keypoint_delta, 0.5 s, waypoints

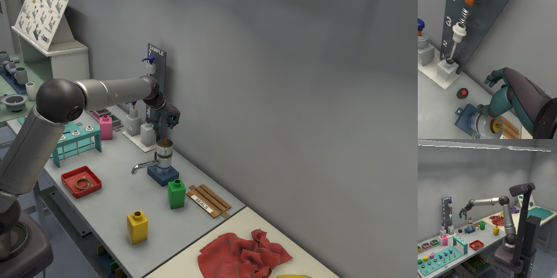R -83 681 1065, -1 100 0, 61 1 79, 54, tips 15 13 125, 24 82 126, 6 82 125, -10 40 66, -21 39 59. Base. Camera 857, 7 55 83, 99 -13 0

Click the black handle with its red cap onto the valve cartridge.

R490609533481500520525498485t500498500i500501500m500501500r500500500l500500500 B500500500
